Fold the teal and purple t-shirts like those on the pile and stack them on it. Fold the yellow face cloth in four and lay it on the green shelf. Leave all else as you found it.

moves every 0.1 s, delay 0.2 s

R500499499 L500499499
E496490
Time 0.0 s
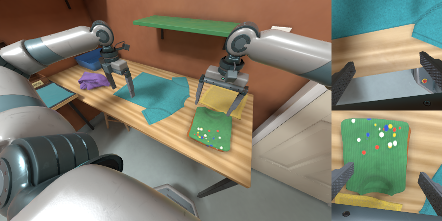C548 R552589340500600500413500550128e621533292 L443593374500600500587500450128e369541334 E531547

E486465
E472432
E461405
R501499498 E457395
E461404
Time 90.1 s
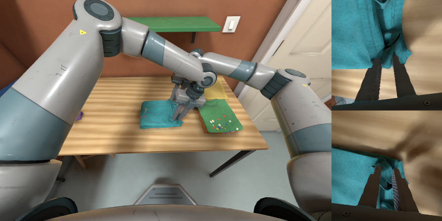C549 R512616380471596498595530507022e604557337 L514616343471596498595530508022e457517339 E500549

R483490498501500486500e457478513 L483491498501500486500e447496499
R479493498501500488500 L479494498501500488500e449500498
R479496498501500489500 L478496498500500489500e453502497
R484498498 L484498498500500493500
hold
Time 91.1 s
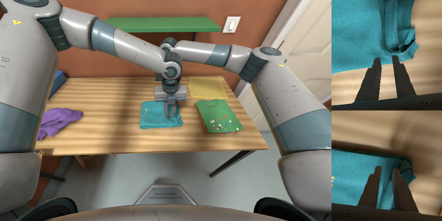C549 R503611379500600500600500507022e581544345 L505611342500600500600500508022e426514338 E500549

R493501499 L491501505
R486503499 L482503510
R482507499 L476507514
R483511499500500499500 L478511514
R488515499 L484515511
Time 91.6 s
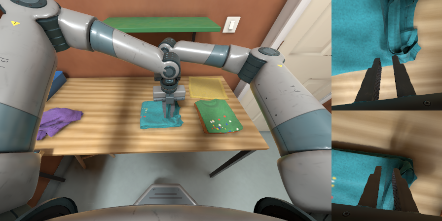C549 R500612379499600500600501507022e578545345 L502612345500600500600500508022e421515337 E500549

R494519498 L491519508
R501521499 L499521504
R508521500 L507521502
R519515501 L519515501
R530508500 L530508501e531507507
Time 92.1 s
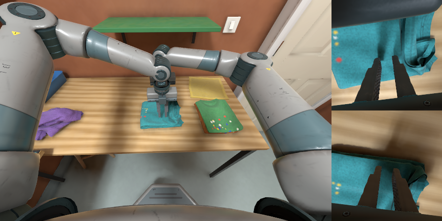C549 R497619379500600500600500507022e575549346 L497618349500600500600500508022e419520338 E500549

R538502500 L538502501
R542500501e536498492 L542500500
R543499501 L543500501
R543499502 L543500501
R540499501 L539500501
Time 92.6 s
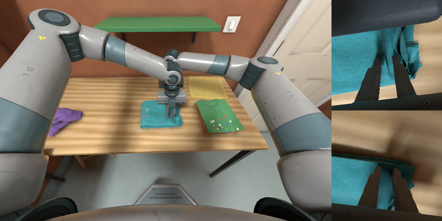C549 R509622380500600500600500507021e586551344 L509622350500600500600500508022e431523341 E500549

R534497501 L534497501
R525486500 L525485501e522497499
R514474500 L515473500e511486496
R495468499 L496468499
R479470497 L478471498
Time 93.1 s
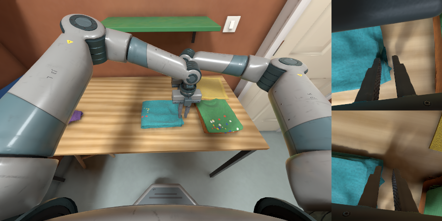C549 R525621381500600500600500507022e599550339 L525621351499600500600501508022e446525342 E500549

R465478496 L465479497
R459486496 L459486496
R459492496 L459493494
R461496496e465497509 L461496494e464496496
R463498495e467497508 L463498493e466496495
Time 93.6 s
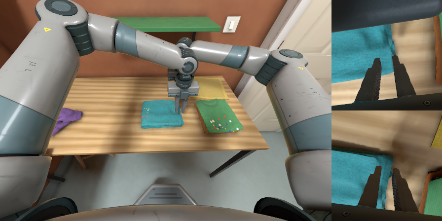C549 R517611380500600500600500507022e593544342 L517611350500600500600500508022e437517340 E500549

R464499495 L464499492e467497494
R464500494 L464500490e467500494
R465500494 L465500490e467500493
R466500494500499500500 L466500490e468500492
R467500494 L467500490e468499491
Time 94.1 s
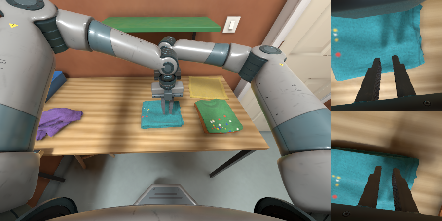C549 R501610378500600500600500507022e579543345 L501610347500600500600500508022e421515337 E500549

R468500494 L468500489
R469500494 L469500489
R471501494 L471500489
R473501494 L473500489
R475501494 L475500490
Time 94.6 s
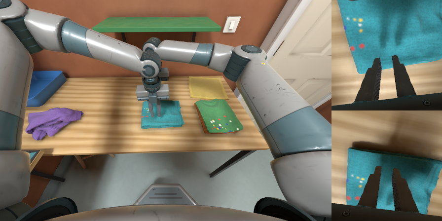C549 R486610376501600500600499508022e566543346 L487610343500600500600500508022e407514333 E500549

R478500495 L477501490
R485500496 L485500493
L493500496
R499499499
hold
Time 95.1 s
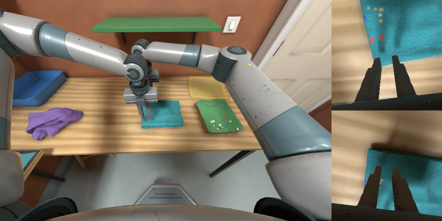C549 R476611374501600500600499508022e556544346 L476611339500600500600500508022e397515329 E500549

hold
hold
hold
L502499499
R502499499 L503499499
hold
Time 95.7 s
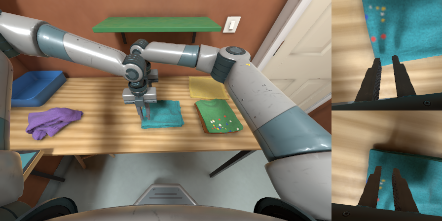C549 R475611374501600500600500508022e556544346 L475611339500600500600500508022e396515328 E500549

R502499499
hold
hold
R496501500500500498528 L497501499500500498528
R490503501501500496500 L494503500500500496500
R485506502501500494500 L491507500500500493500
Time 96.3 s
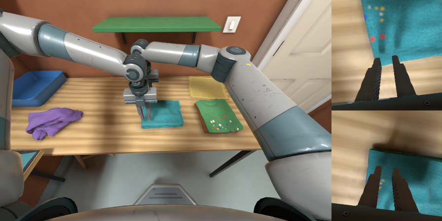C549 R475611374500600500600500508022e556544346 L476611339500600500600500508022e397515329 E500549

R483509502501501493500 L490510500501499492500
R486512502501501492500 L492513500501499492500
R491514501501501493500 L494514500501500493500
R496516500501500495500e478506496 L497516499500500495500e486515496
R499517500 L499518499
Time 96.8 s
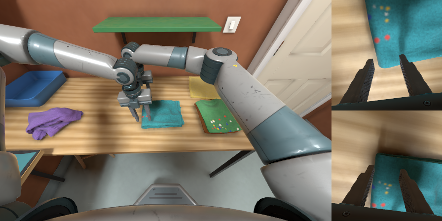C549 R470614375509600500599491507050e544545345 L473614339509600501599491508050e387520325 E500549

R500518499 L501518499
R500517499 L501516500
R500511499 L501511499
hold
hold
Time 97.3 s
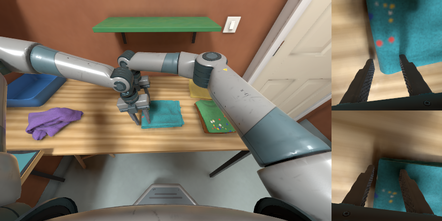C549 R468622375514599501599486507050e539548344 L472622339514599501599486508050e384526325 E500549

hold
hold
R501500499
R501501499 L500500499
R502502499 L501501499
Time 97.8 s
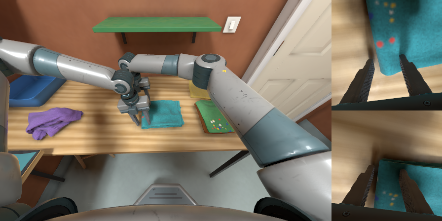C549 R468624375514599501599486507050e539549344 L472624339514599501599486508050e384527325 E500549

R502502499 L501502499
R502503499 L501503499
R501503499 L501503499
R501503499 L501502499
R501503499 L502502499
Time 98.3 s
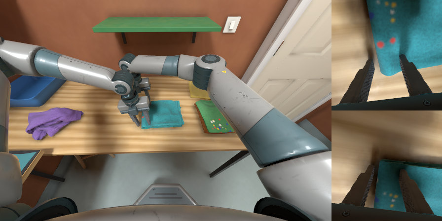C549 R469625376514599501599486507050e539550344 L472625339514599501599486508050e384528325 E500549

R502503499 L502502499
R502503499 L502502499
R502503499 L501502500
R501503499
R501503499500500500496 L501501499500500500496
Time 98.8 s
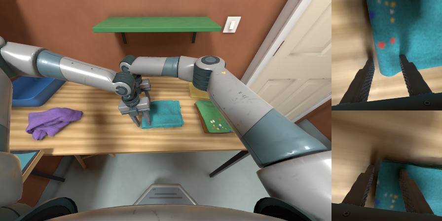C549 R469626376514599501599486507049e539551344 L472626339514599501599486508050e385529326 E500549

R502502499 L502501499
R503501499500500500496 L503501499500500500492
R504501499 L503500500
R504501499500500501496 L503500500500500500496
L504501499
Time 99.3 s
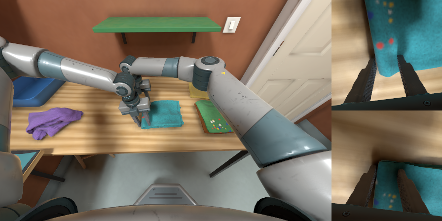C549 R469627376514599501599486507042e539551344 L472626340514599501599486508042e385529326 E500549

R503502499500500501495 L504501499500500501495
R504502499 L504501499
R504502499500500500496 L503501500500500501496
R504501500 L504501500500500500500
R504502500500500500496 L504501499500500500496
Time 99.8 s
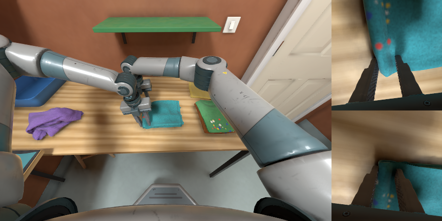C549 R470627376514599502599486507030e540551345 L474626340514599501599486508030e386529327 E500549

R505502500 L504501499
R504502499500500501495 L503501499500500500495
R505501499 L504501499
R504502499500500501496 L503502499500500501496
R504502500 L504502499
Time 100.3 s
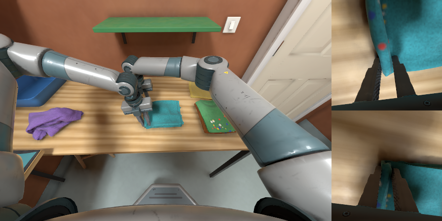C549 R472626376514599502599486508021e542551345 L475626340514599501599485508022e387529328 E500549

R504502500500500500494 L504501499500500501494
R505501500 L504501499
R506502500499500500493 L504502499500500500492
R507502500499500500493 L505502499500500500493
R507502500500500500495 L505502499500500500495
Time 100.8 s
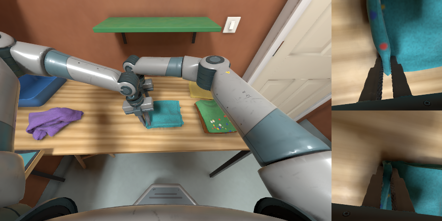C549 R473626376514599502599486508010e543551345 L476626340514599501599486508009e389529329 E500549

R506502500500500500495 L505502499499500500495
R504502499 L503502499
hold
hold
hold
